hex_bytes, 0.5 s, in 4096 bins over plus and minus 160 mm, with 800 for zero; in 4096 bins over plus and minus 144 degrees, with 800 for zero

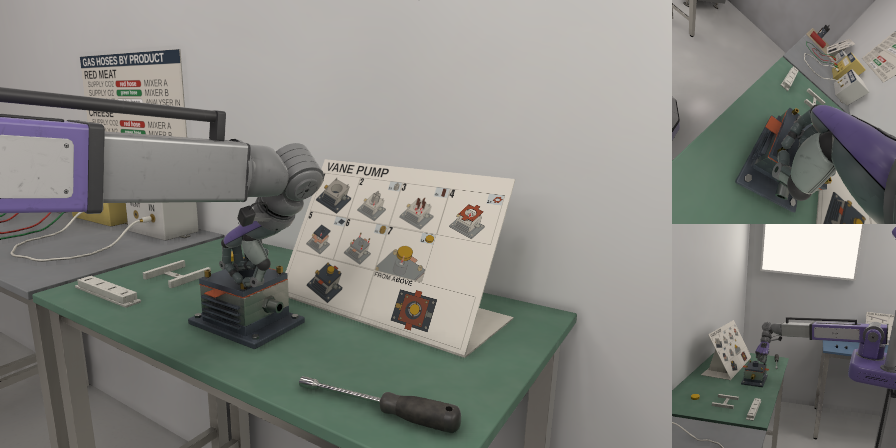R -155 321 835, 0 100 -1, -77 1 64, 0, tips 17 38 104, 20 56 103, 7 32 76, -8 29 68, -17 30 59. Base. Camera 1235, 0 25 97, 100 1 0

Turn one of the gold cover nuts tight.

81C7D680C7FB80AB69FFF8008008008008008007FA7FF7CF8018047E380980D7EC800800800
